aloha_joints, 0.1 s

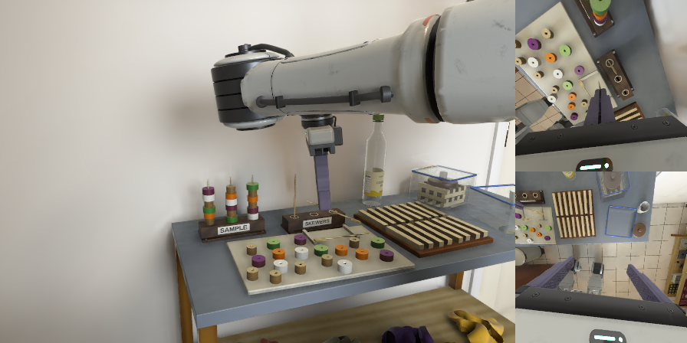R joints 125 31 -99 96 -59 97 -116, 422 -127 299, 0 0 -100, 0 -100 0, 128. L joints 82 40 -80 74 89 -90 113, 551 241 75, -3 -12 -99, 98 -20 0, 2. Torso joints 285. Base. Camera -153 477 343, 96 -13 -26, -14 -99 -1
[1.428, 0.691, -1.402, 1.299, 1.559, -1.573, 1.965, 0.01, 2.186, 0.547, -1.721, 1.669, -1.035, 1.697, -2.026, 1.00, 0.285, 0.000, 0.000, 0.000]

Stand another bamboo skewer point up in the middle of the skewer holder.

[1.467, 0.644, -1.443, 1.317, 1.481, -1.612, 1.918, 0.00, 2.186, 0.547, -1.721, 1.669, -1.034, 1.697, -2.026, 1.00, 0.285, 0.000, 0.000, 0.000]
